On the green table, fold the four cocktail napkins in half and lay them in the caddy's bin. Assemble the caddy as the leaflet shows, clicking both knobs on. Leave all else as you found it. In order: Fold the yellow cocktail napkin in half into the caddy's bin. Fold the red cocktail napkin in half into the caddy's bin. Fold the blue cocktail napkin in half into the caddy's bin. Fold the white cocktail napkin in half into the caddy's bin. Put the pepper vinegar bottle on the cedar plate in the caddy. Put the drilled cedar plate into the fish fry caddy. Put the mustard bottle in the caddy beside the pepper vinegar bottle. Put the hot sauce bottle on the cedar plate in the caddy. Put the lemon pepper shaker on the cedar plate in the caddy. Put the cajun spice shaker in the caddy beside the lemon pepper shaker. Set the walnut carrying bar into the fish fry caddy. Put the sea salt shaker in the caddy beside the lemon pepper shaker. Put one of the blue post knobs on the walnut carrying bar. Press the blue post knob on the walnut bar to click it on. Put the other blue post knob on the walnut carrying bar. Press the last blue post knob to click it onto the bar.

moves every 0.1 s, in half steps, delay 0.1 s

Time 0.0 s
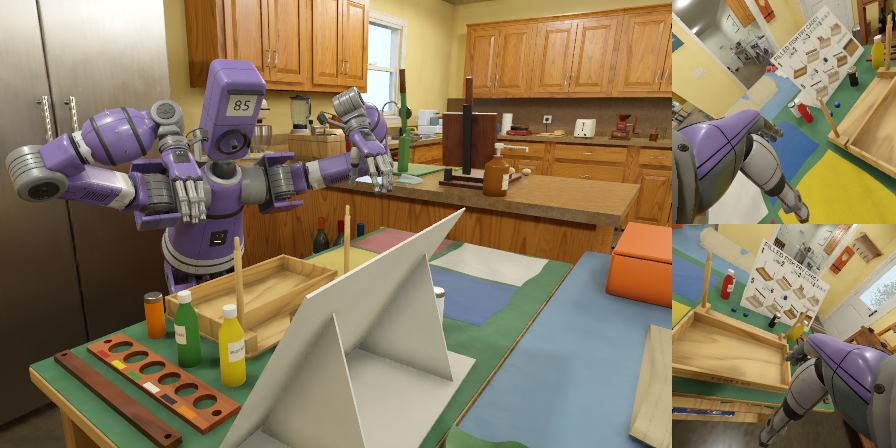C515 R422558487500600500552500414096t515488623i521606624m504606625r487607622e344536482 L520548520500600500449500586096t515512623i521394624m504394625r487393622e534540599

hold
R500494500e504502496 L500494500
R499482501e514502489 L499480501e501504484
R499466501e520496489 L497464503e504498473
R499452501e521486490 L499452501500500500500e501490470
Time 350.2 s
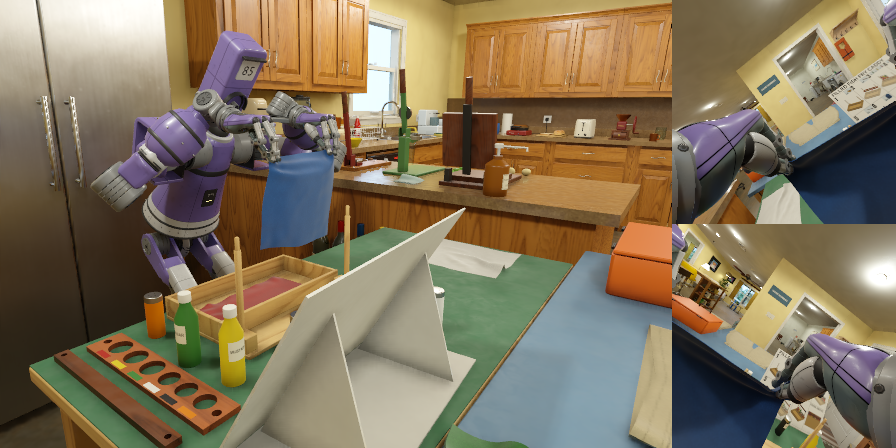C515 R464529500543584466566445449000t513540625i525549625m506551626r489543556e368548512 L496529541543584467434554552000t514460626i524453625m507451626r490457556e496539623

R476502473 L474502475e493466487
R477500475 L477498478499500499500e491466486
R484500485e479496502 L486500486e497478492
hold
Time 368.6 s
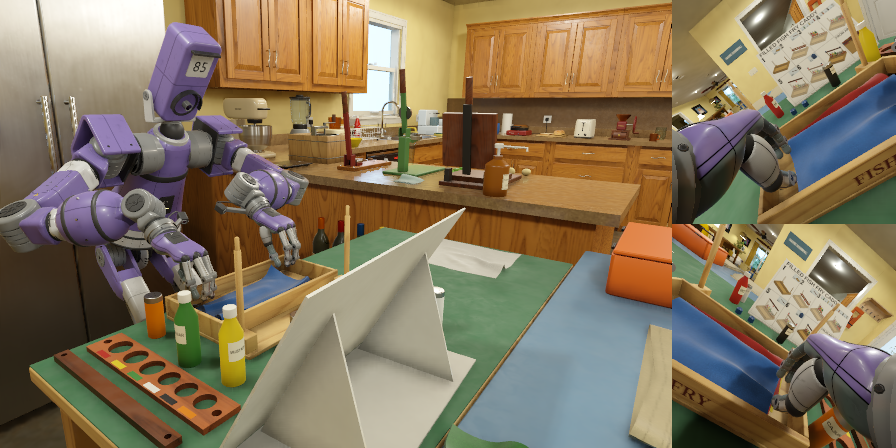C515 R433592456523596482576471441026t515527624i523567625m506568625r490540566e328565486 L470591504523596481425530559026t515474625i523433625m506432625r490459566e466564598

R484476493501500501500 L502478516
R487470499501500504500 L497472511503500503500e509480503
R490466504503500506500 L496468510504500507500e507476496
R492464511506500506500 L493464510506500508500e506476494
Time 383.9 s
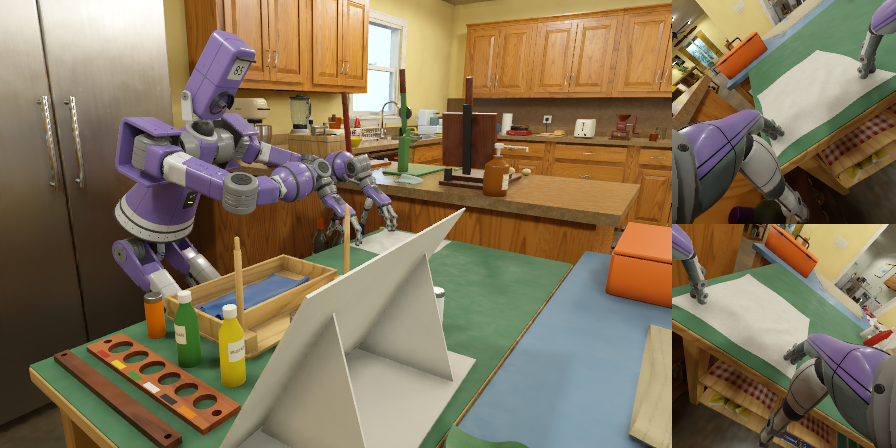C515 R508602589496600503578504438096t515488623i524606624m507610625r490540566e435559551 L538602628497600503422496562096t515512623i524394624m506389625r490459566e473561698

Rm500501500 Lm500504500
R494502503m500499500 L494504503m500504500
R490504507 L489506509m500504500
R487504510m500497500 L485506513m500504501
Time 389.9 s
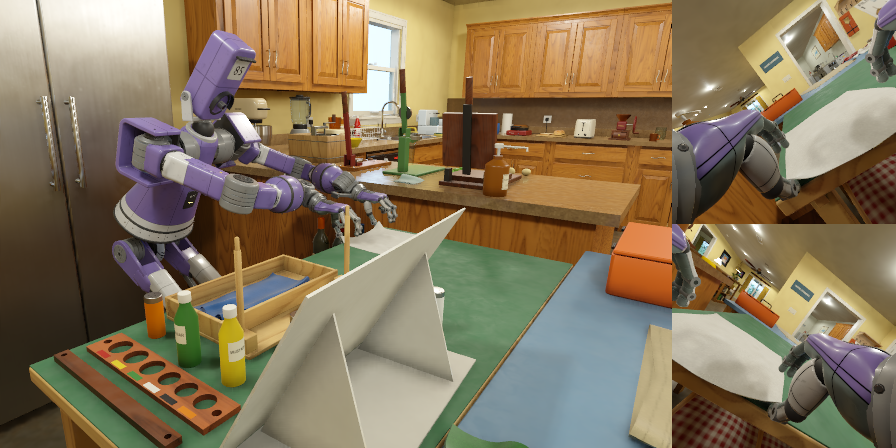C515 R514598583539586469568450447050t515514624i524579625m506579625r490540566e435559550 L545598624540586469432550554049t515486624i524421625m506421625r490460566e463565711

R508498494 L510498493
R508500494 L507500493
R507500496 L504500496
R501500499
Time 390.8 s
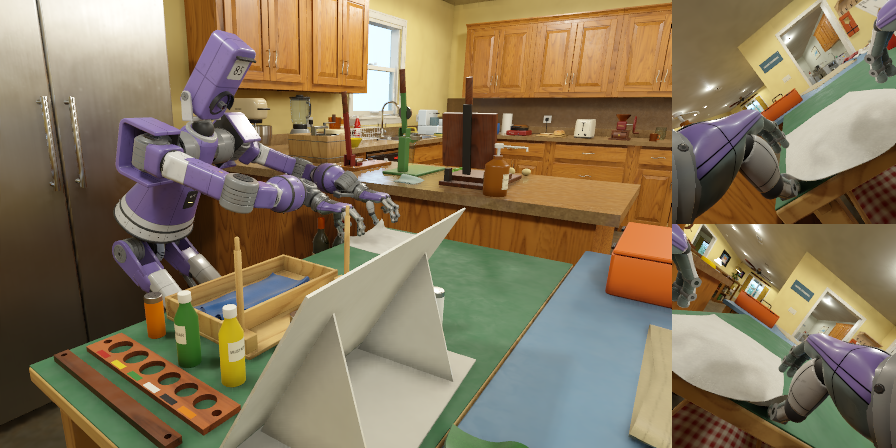C515 R515598582538587470569451446048t515515624i524578625m506578625r490540566e435559549 L547598622538587469432549554048t515485624i524421625m506422625r490460566e465564709

R499506501507500507500t500504500i500495500m500496500r500500499 L497504503506500508500t500496500i500504500m500504500r500500501
R497504503506500508500t500504500i500495500m500495500 L497504503506500508500t500496500i500504500m500505500r500500501
R497504503506500508500t500504500i500495500m500495500r500500501 L497504503507500507500t500498501i500504501r500500501
R497504503506500508500i500495500m500495500 L496504501507500507500i500504500m500504500
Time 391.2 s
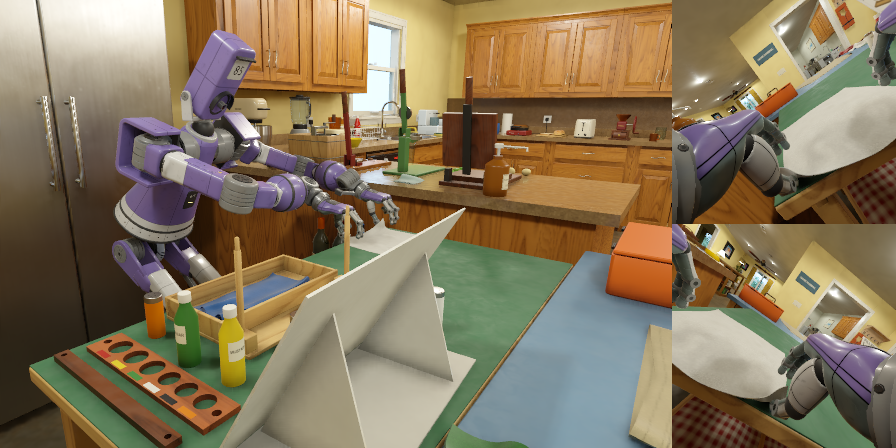C515 R515599583533591474571458444038t515520624i524573625m506574625r490540565e435559549 L546599623533591474429542557038t515479624i524426625m506426625r490460566e467562708

R497504500507500507500t500504500i500495500m500495500 L497504503506500508500t500497500i500505500m500504500
R497504500507500507500t500504500i500495500m500495500 L497504503506500508500t500496500i500506500m500504500
R497504503504500507500t500504500i500495500m500495500 L497504503506500508500t500496500m500504500
R497504503504500507500t500504500i500495500m500495500 L496502501507500507500t500496500i500505500m500504500
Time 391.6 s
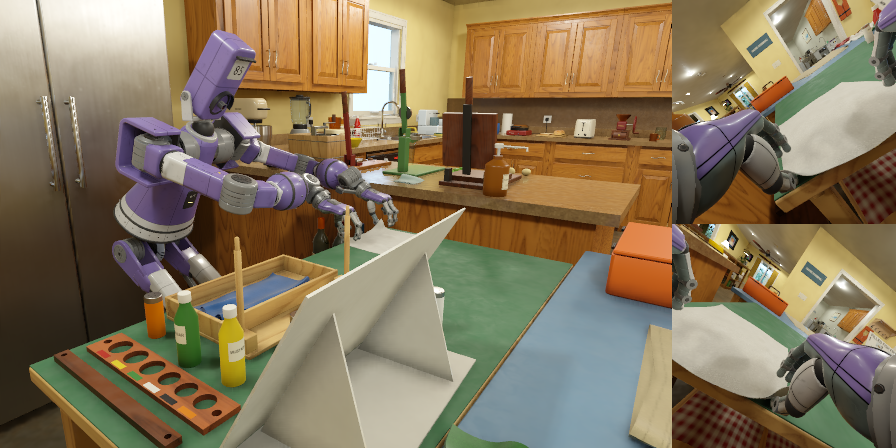C515 R514600583528593478573465442026t515526624i524567626m506568625r490540566e435559549 L545600623528593478427536558029t515476624i524432625m506431625r490460566e468561707

R497502503506500508500t500504500m500495500 L497502503506500506500t500496500i500505500m500504500
R499502501t500503500m500497500 Lt500496500m500504500
Rt500503499i500497499m500498499r500500499 L499502501500500503500t500496500m500504500
Rt500507498i500495499m500497499r500500497 L500500500t500497499i500502499m500501499
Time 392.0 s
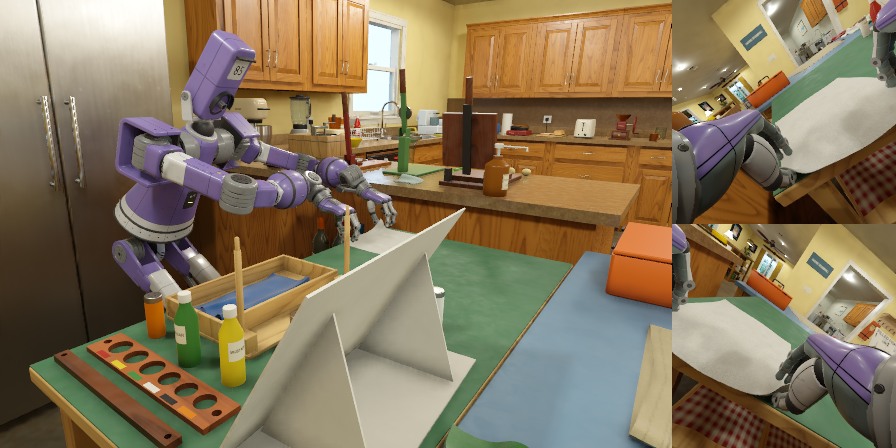C515 R513601584524595481575470441017t515530624i524563625m506563625r490540566e435559549 L544601624524595480426531559019t515471624i524437626m506436625r490460566e468560707

Rt501510497i499494498m500495498 Lt500499500i500501500m500501500
Rr500500497 Lt500498500i500502500m500501500
Rt499495502i500504501m500502501r500500502 Lt500494499i499503500m500503500r500500498
Rm500504502r500500503 Lt499500500i500499500m500501500r500501500
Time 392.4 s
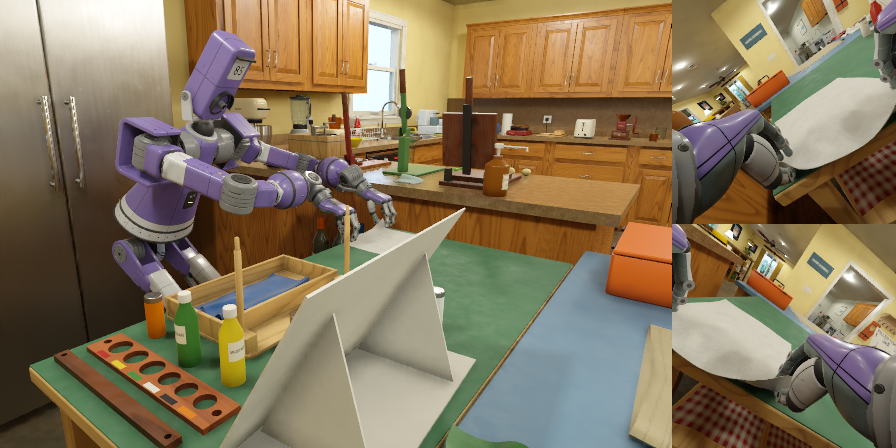C515 R513601584524595481575469441003t516539621i523557624m506558623r490540563e435559549 L544601624524595480426531559015t515468624i524439625m506438625r490460566e468560707

Lt500502500r500500501
Lt500503501m500499501r500500501
hold
hold
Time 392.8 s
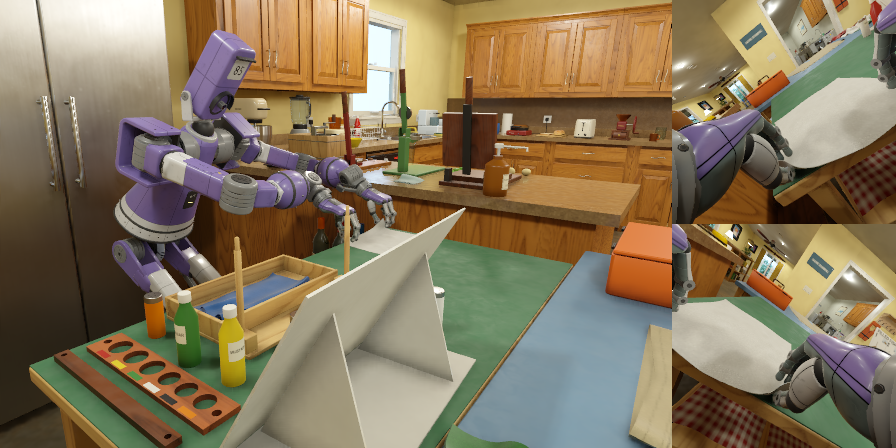C515 R513601584524595481575469441016t515531624i523562625m506562625r490540566e435559549 L544601624524595480426531559016t515469624i524437625m506438626r490460566e468560707

Rt500501500m500499500 Lt500499500i500501500m500501500
R496500501t500506500i500495500m500495500 L497502503t500494500i500505500m500506500
R494502503 L496502504
R493502504t500505500i500495500m500495500 L494502506t500495500i500505500m500506500
R494502503t500505500i500495500m500495500 L496502504t500495500i500506500m500506500
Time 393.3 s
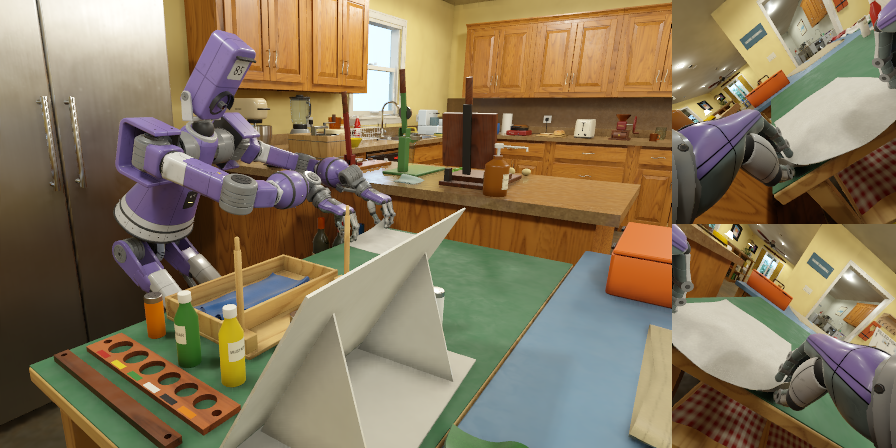C515 R512601584524595481575469441006t515536624i523558625m506558625r490540566e434560549 L544601624524595480426531559006t515464625i524442626m506443626r490460566e468560707

R497502503t500505500i500495500m500495500 Lt500495500i500505500m500506500
Rt500505500i500494500m500495500 Lt500495500i500506500m500506500
Rt500506500i500494500m500495500 Lt500494500i500506500m500506500
Rt500506500i500494499m500494500 Lt500494500i500506499m500505499
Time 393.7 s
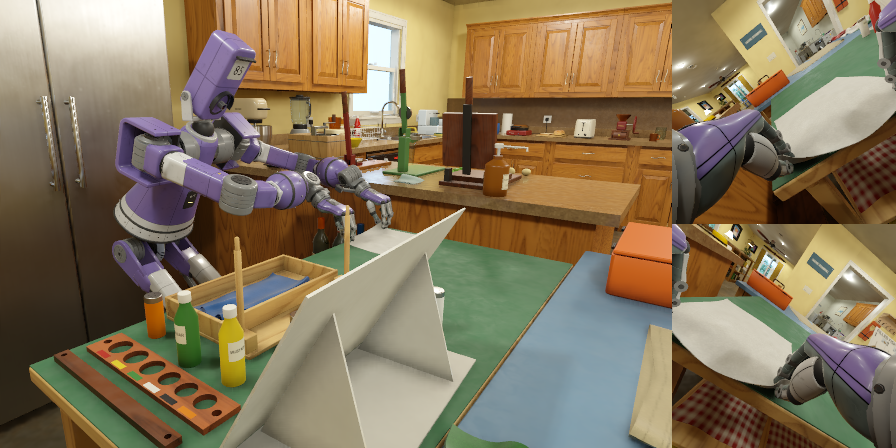C515 R512601585524595481575469441000t515540625i524553626m506553626r490540566e434560549 L543601625524595480426531559000t515460625i524447626m506449627r490460566e468560708

Rt501507499i500494498m500494499 Lt500493499i499506498
Rt501507497i499495498m500495497 Lt500492497m500505497
Rt501514496i498492498m499491496r500500498 Lt501486495i497508497m499508496r500500497
Rt502518494i497491497m499489495r500500497 Lt501482494i497509496m499510495
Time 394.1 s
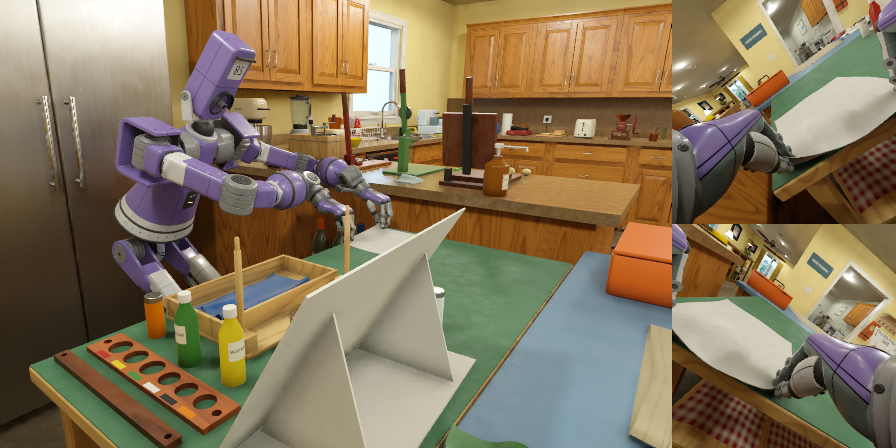C515 R512601585524595481575469441000t514540626i525550626m507552627r490540566e434560549 L543601625524595480426531559000t515460626i525450626m507450627r490460566e468560708

Rm499490495 Lr500500497
Rr500500497 Lr500500497
Rr500500497 Lr500500497
R501494499e503488497 L500494500r500500497
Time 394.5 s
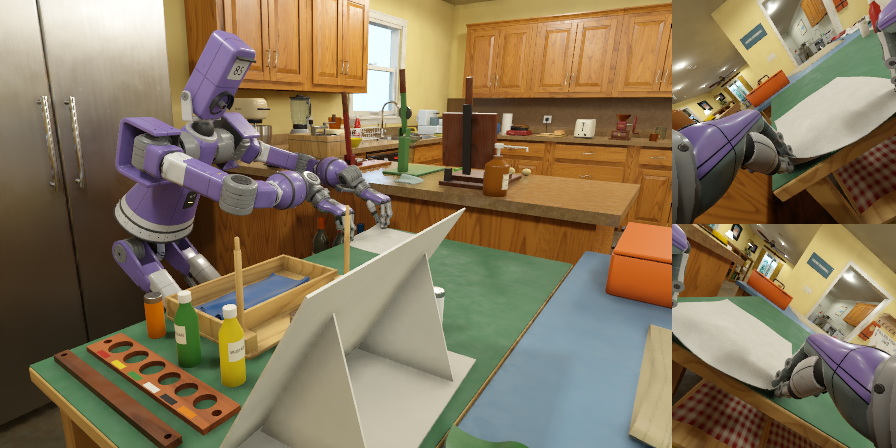C515 R512601585524595481575469441000t515541626i526549625m508551627r490540562e434560549 L543601625524595480426531559000t516459626i525450625m508450627r490460562e468560708

R501484499499502499500r500500497 L501484499500500497500r500500497
R504472496497502494500 L503470497499500496500
R507462493497500494500r500501497 L506462494497500494500r500499497
R513454490496500493500 L511454491496500493500
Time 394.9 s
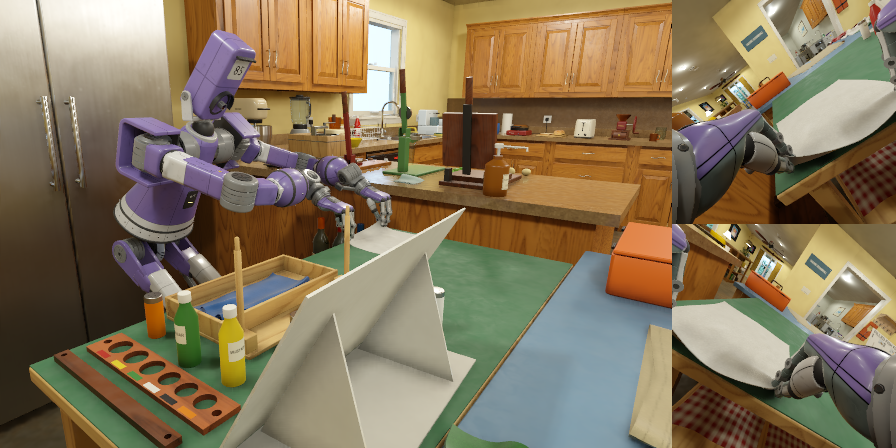C515 R512597584526594480574467441000t515541626i526549625m508551627r490540559e435557548 L544597624526594480426533559000t516459626i526450625m508450627r490460559e468559708

R517450486494500494500r500501498 L517450486496500493500
R520452483494500494500r500501499 L523450483496500493500r500499499
R522456480496500496500r500501499 L524458481496500496500
R521464481497500494500r500501499 L523466483496500496500r500498499
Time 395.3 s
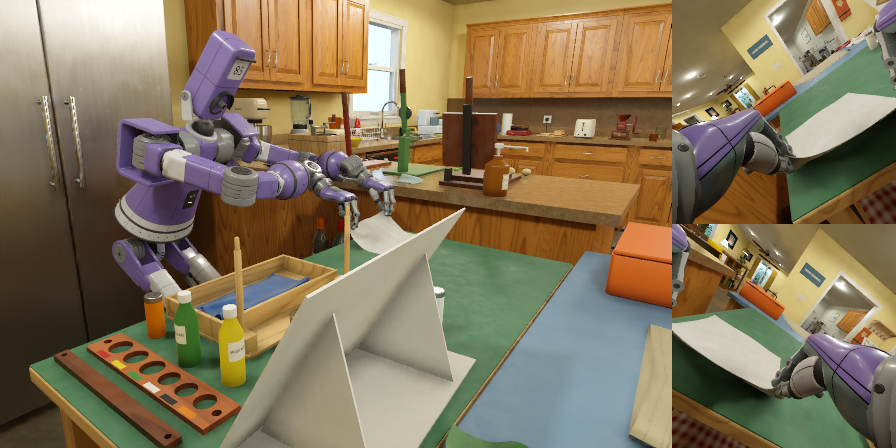C515 R516587581530593476572462442000t515541626i526549625m508551627r490542557e436552547 L548587621530592477428538558000t516459626i525450625m508450627r490458556e470558705

R517474486497500494500r500501499e504480499 L518474484
R511484491 L514486491499498496500
L506494497
L500500500500500500500
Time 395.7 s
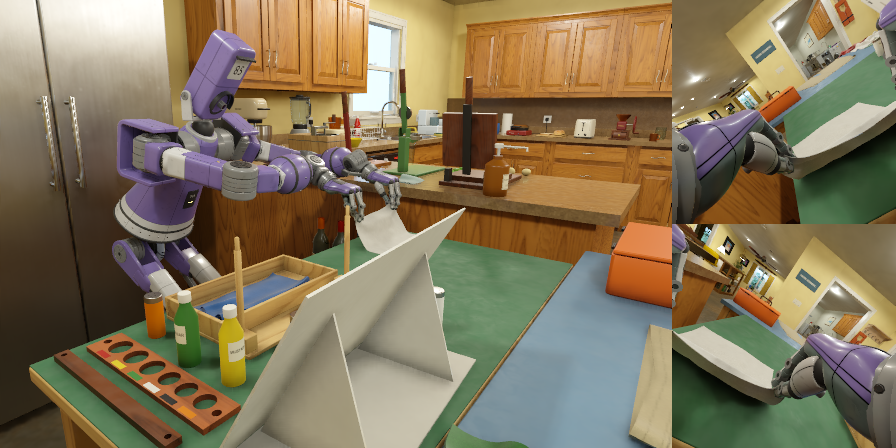C515 R519583578532591475571459443000t515541626i526549625m508551627r490543556e436550547 L551582619532591475429541557000t516459626i525450625m508450627r490457556e472558703

R500500500
hold
hold
hold
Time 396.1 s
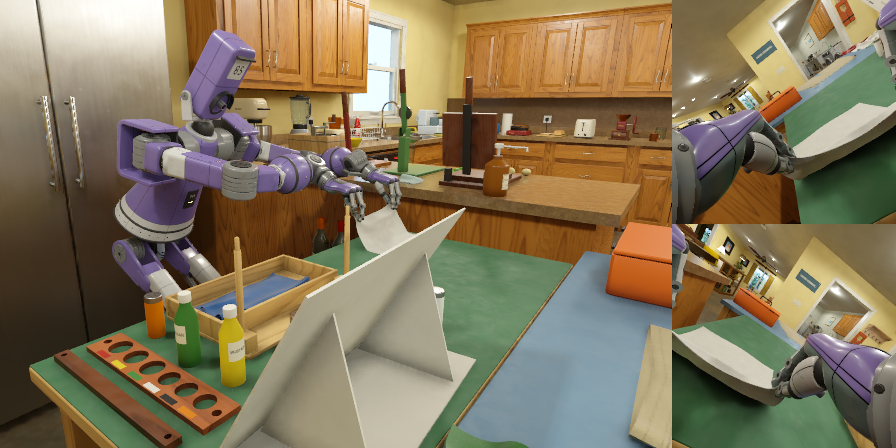C515 R519583578532591475571459443000t515541626i526549625m508551627r490543556e436550547 L551582619532591475429540557000t516459626i525450625m508450627r490457556e472557703

R504488496 L506488497499500499500
R510478493499500499500 L513478493
R513472490 L514470491497500497500
R513470490499500499500 L513470490
R513468490497500497500 L513468490497500497500
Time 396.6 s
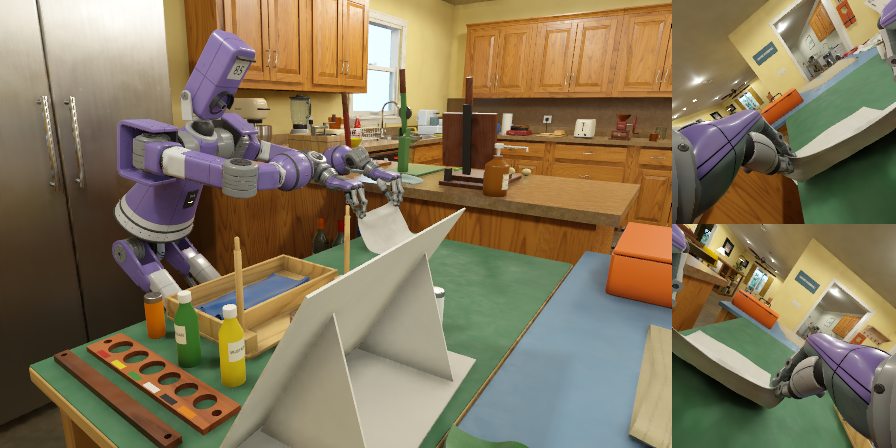C515 R521578577533591474571458443000t515541626i526549625m508551627r490543556e437547547 L553578617533591474429542557000t516459626i525450625m508450627r490457556e474556701

R514466489 L517466489
R514464489497500497500 L517464489497500497500
R515460484497500497500 L518458487497500497500e514482483
R517456483497500497500e501468496 L518454484499500496500
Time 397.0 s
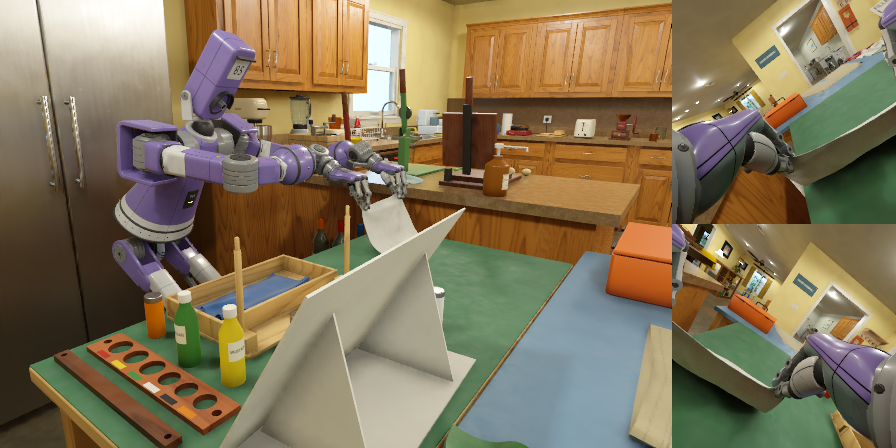C515 R524571575534590473570456444000t515541626i526549625m508551627r490543556e437543547 L557571615534590472430544556000t516459626i525450625m508450627r490457556e476554697

R518452481497500497500i496493497 L521452484499500496500
R521448481 L522448480497500497500
R522444480499500499500 L528442477497500497500
R524440476497500497500 L528438477
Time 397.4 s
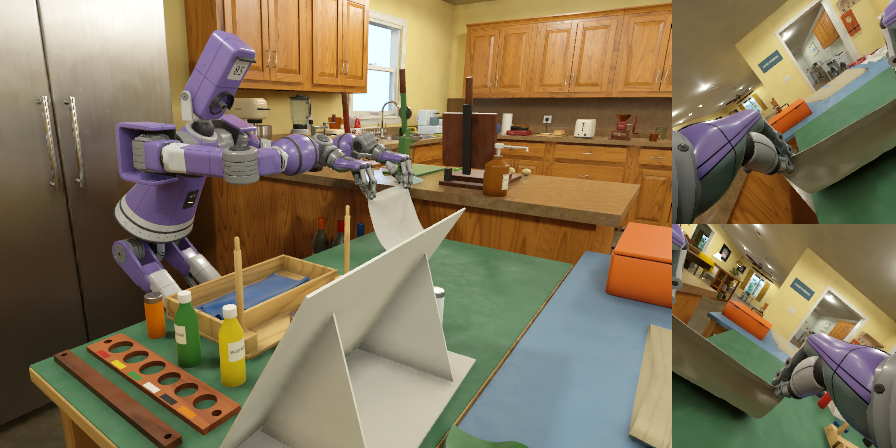C515 R528561571536589471569454445000t514541626i525549625m507551627r490543556e438537547 L561560611536588471431547555000t516459626i525450625m508450627r490457556e480550691

R524436476 L524436479497498497500
R518434479499498496500 L514432483
R508428480497498494500e496462496 L501426487497498494500
R487424476497496494500e487460476 L477422483497496494500
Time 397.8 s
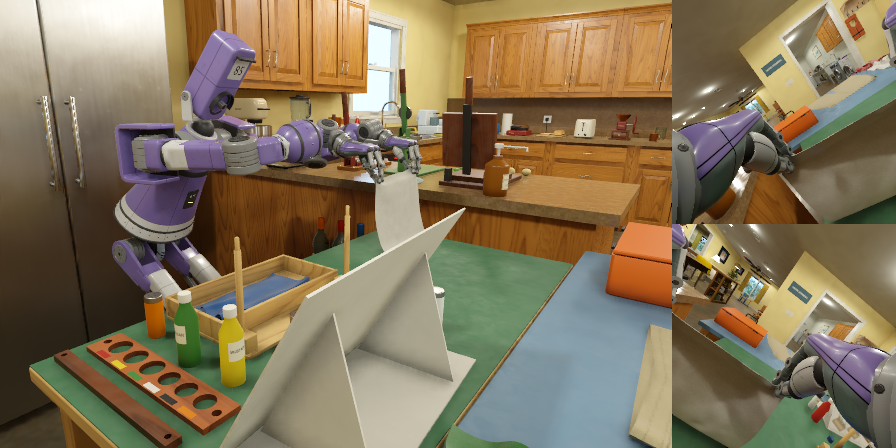C515 R533547566538588470569452446000t514541626i525549625m507551627r490543556e438530548 L565547607538588470431548554000t516459626i525450625m508450627r490457556e483544684

R469422472497494494500e477460458 L457424478497494494500
R453438462496494496500 L442440468497492494500i496508497
R446448455496494496500 L436452462497492494500
R442468451497492497500 L432474458497494497500
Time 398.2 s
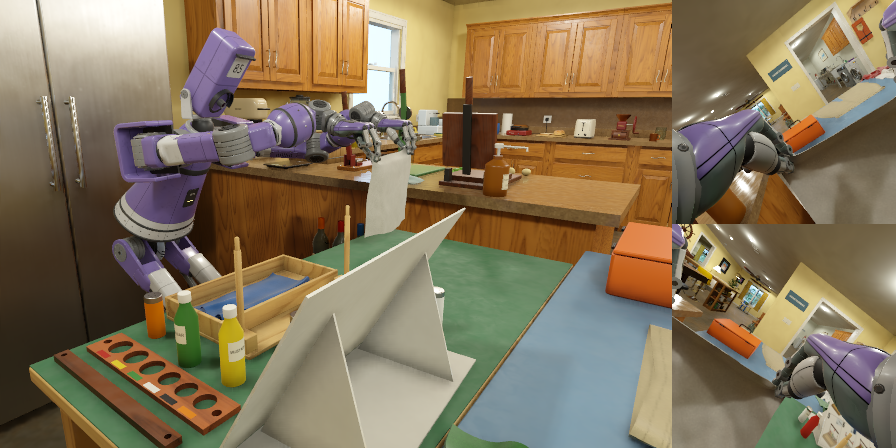C515 R526533560542585469569448450000t514541626i525549625m507551627r490543556e432524537 L556532602543585469431553550000t516459626i525450625m508451627r490457556e483540684

R439478445499492499500 L429482452499494499500
R436488440500492500500 L426490447500494500500
R436492437500494500500e436504428 L425490443500492500500e510492467
R434494433500494500500e430506431 L423492441500492500500
